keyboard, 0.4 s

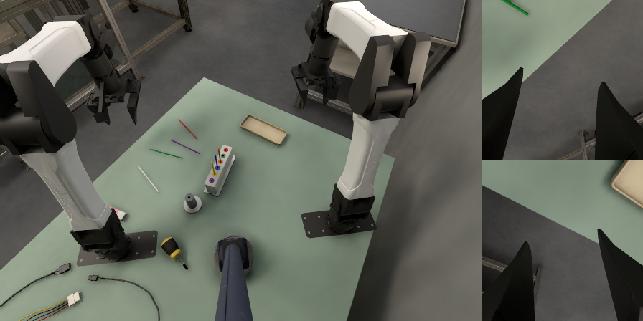R 228 509 520, 1 100 -1, -99 1 -17, 67. L -357 514 453, -4 100 2, -100 -4 -6, 75. Camera 630, 0 85 52, 100 0 0

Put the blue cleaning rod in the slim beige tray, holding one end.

R> a25 f1 s27 i6 q5 j5 x8
